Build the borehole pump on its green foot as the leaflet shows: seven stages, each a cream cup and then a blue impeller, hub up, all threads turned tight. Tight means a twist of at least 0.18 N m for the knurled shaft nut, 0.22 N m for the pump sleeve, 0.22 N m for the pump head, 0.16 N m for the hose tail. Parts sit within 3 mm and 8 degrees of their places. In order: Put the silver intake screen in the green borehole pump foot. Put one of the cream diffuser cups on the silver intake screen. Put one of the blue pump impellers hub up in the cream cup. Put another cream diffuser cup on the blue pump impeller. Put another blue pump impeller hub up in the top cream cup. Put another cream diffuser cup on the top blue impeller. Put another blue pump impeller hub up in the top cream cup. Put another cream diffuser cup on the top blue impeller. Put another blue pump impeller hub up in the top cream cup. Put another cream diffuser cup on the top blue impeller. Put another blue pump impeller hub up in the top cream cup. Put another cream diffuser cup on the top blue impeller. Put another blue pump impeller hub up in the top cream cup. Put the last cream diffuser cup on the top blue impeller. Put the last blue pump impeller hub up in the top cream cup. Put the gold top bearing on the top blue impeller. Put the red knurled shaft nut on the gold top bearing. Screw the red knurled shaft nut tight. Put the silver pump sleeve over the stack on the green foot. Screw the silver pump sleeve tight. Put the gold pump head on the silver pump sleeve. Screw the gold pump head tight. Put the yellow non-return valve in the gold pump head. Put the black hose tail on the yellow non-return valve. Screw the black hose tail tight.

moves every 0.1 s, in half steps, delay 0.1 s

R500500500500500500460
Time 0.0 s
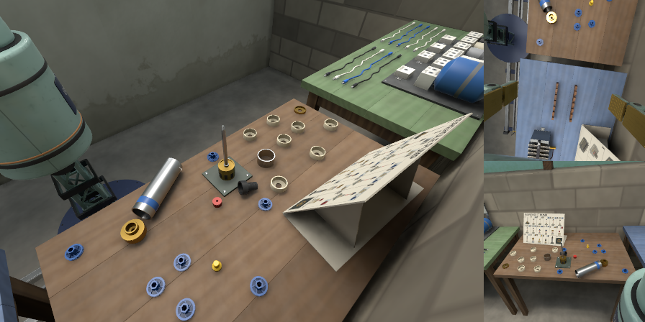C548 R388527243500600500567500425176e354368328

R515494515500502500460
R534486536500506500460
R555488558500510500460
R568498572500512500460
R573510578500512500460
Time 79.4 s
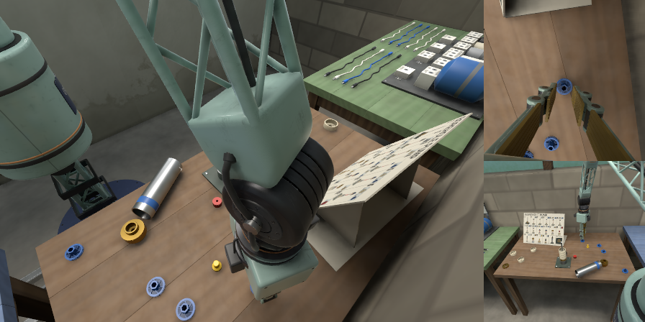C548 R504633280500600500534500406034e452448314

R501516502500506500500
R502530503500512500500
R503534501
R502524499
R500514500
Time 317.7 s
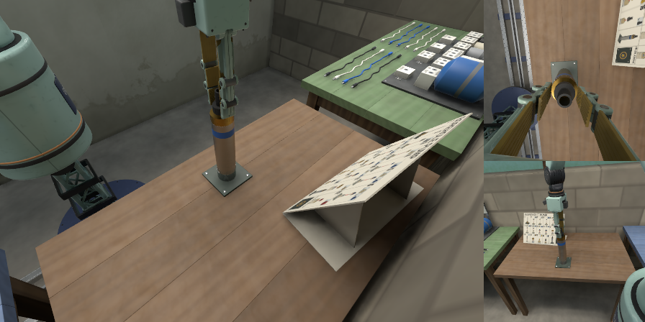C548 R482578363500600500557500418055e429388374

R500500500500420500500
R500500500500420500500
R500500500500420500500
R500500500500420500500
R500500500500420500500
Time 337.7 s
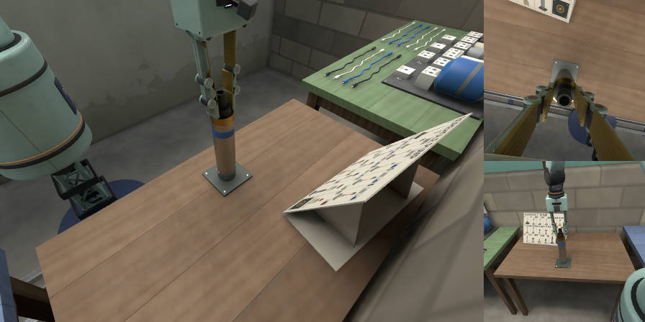C548 R482579362500600500421500439042e429389374

R500500500500582500500
R500500500500582500500
R500500500500580500500
R500500500500574500500
R500502500499566498500
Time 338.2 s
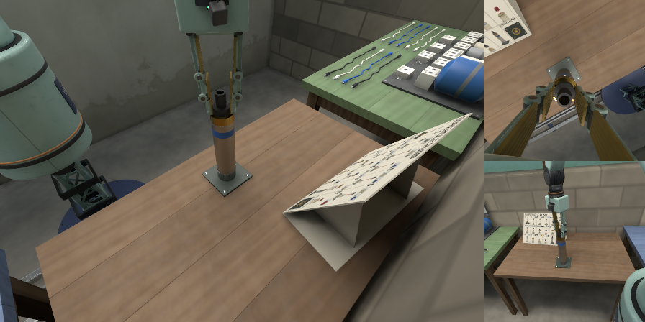C548 R482579363499600500400499501042e430389374

R500502500501556497500
R499502498500548500500
R499502498500544500500
R500502500500542500500
R500500500500542500500
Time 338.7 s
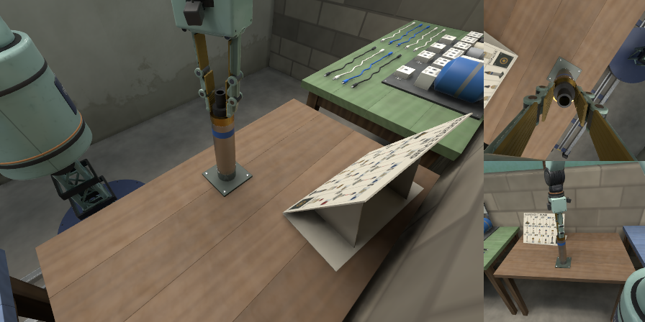C548 R482579362500600500414500550042e429389374

R500500500500542500500
R500500500500544500500
R500500500500540500500
R500500500500526500500
hold
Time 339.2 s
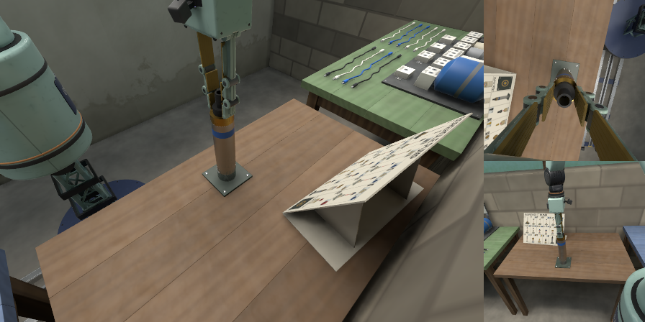C548 R482579362500600500435500576042e429389374

hold
R500500500500518500500
R500500500500534500500
R500500500500542500500
R500500500500540500500
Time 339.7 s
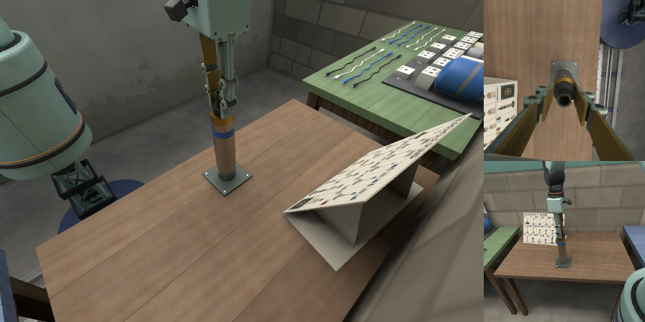C548 R482579362500600500451500587043e430389374

R500500500500526500500
hold
hold
R500500500500502500514
hold
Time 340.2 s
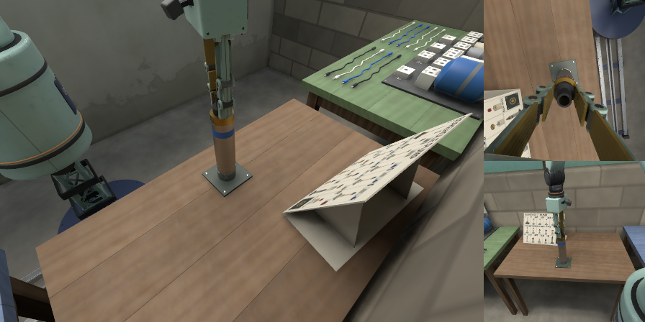C548 R482579362500600500460500592042e430389374

hold
hold
hold
hold
R500464500
R500424500
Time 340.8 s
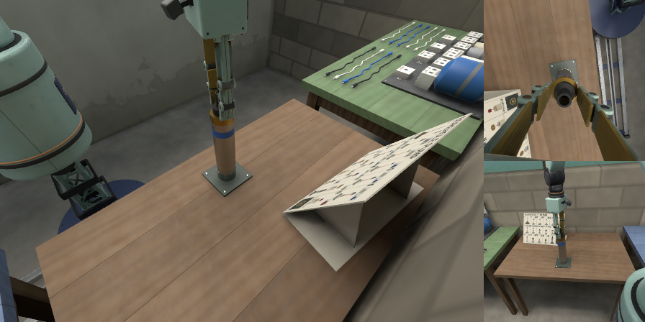C548 R483577362500600500461500592056e427388374

R497400499
R500402500
R502408499
R498418501
R500454500
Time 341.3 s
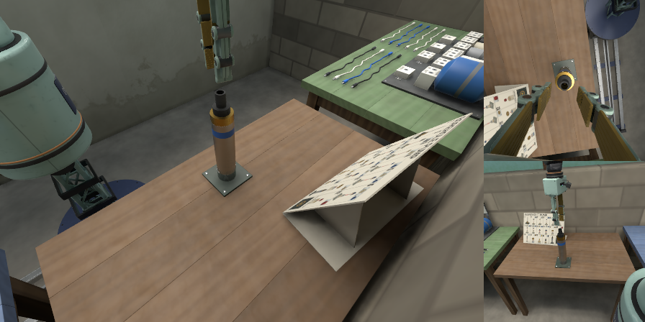C548 R482551362501600500461501592056e409374378

R503486501
R503502501
hold
hold
hold
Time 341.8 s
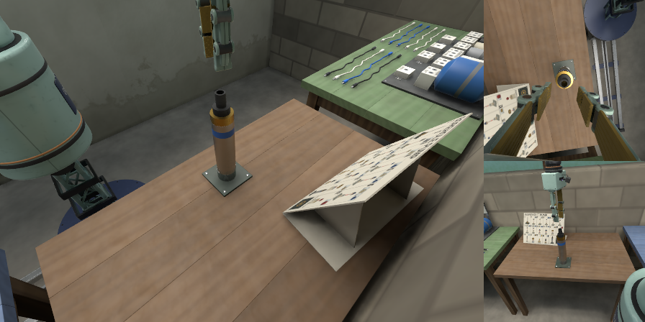C548 R482549363500600500461500592056e408374378

hold
hold
hold
hold
hold
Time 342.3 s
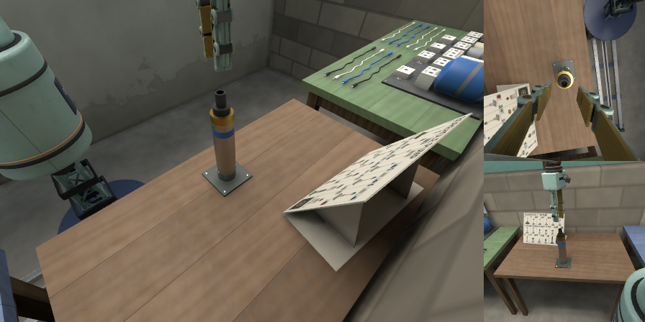C548 R482549363500600500461500592056e408374378

hold
hold
hold
hold
hold
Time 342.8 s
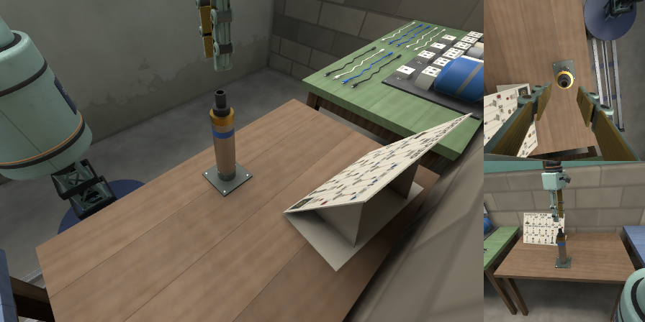C548 R482549363500600500461500592056e408374378

done
